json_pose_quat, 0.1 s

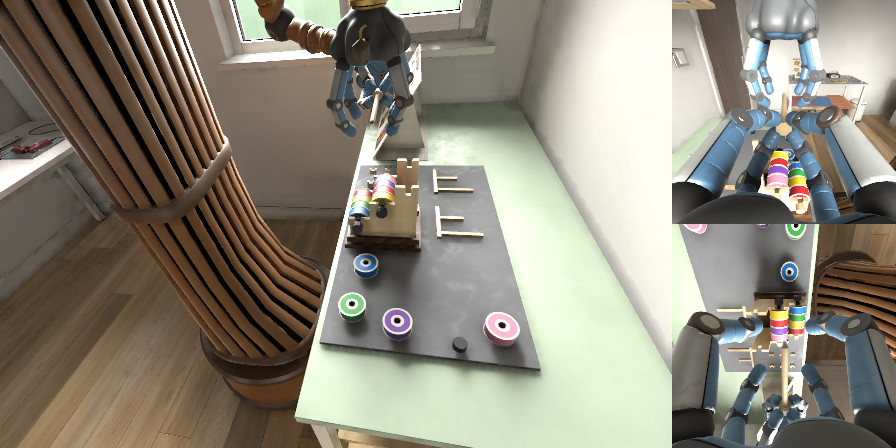R 435 -100 341, 0 0 -100, -67 75 0, 83, tips 0 -52 179, 51 0 179, 0 51 179, -52 0 179. L 440 35 338, -4 -100 -2, -71 2 71, 16, tips 0 17 178, 18 0 179, 0 -18 178, -18 0 179. Base. Camera 470 -690 602, -17 73 -66, 99 13 -11
{"right": {"position": [0.435, -0.100, 0.341], "rotation": [0.002, -0.357, 0.934, 0.001], "gripper": 0.083, "thumb": [0.000, -0.052, 0.179], "index": [0.051, 0.000, 0.179], "middle": [0.000, 0.051, 0.179], "ring": [-0.052, 0.000, 0.179]}, "left": {"position": [0.440, 0.035, 0.338], "rotation": [0.653, 0.653, -0.287, 0.255], "gripper": 0.016, "thumb": [0.000, 0.017, 0.178], "index": [0.018, 0.000, 0.179], "middle": [0.000, -0.018, 0.178], "ring": [-0.018, 0.000, 0.179]}, "base": [0.000, 0.000, 0.000]}

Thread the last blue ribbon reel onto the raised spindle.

{"right": {"position": [0.432, -0.146, 0.334], "rotation": [0.001, -0.357, 0.934, 0.001], "gripper": 0.084, "middle": [0.000, 0.052, 0.179]}, "left": {"gripper": 0.001, "thumb": [0.000, 0.002, 0.169], "index": [-0.006, 0.000, 0.165], "middle": [0.000, 0.005, 0.164], "ring": [0.006, 0.000, 0.165]}}
